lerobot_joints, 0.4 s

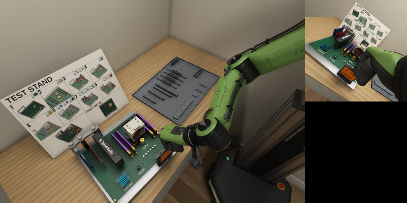R joints -2 39 97 -96 95, 382 -493 131, 2 -4 -100, -7 -100 4, 0, tips 21 44 80, 17 46 124, 6 43 74, -10 40 66. Torso joints 870. Base. Camera 638 -395 730, -53 -33 -78, -53 85 0
{"j1.pos": -2.4, "j2.pos": 39.2, "j3.pos": 96.7, "j4.pos": -96.2, "j5.pos": 95.3, "grip.pos": 0, "thumb_x.pos": 21.2, "thumb_y.pos": 44.1, "thumb_z.pos": 80.4, "index_x.pos": 17.5, "index_y.pos": 46.0, "index_z.pos": 123.9, "middle_x.pos": 6.2, "middle_y.pos": 43.3, "middle_z.pos": 74.2, "ring_x.pos": -10.2, "ring_y.pos": 40.1, "ring_z.pos": 66.5, "t1.pos": 869.6, "forward.pos": 0.0, "left.pos": 0.0, "turn_left.pos": 0.0}

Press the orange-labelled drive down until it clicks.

{"j1.pos": -1.7, "j2.pos": 38.5, "j3.pos": 95.0, "j4.pos": -96.4, "j5.pos": 95.0, "grip.pos": 0, "thumb_x.pos": 21.6, "thumb_y.pos": 43.9, "thumb_z.pos": 80.1, "index_x.pos": 16.6, "index_y.pos": 49.1, "index_z.pos": 124.8, "middle_x.pos": 6.2, "middle_y.pos": 43.3, "middle_z.pos": 74.1, "ring_x.pos": -10.2, "ring_y.pos": 40.3, "ring_z.pos": 66.6, "t1.pos": 868.3, "forward.pos": 0.0, "left.pos": 0.0, "turn_left.pos": 0.0}
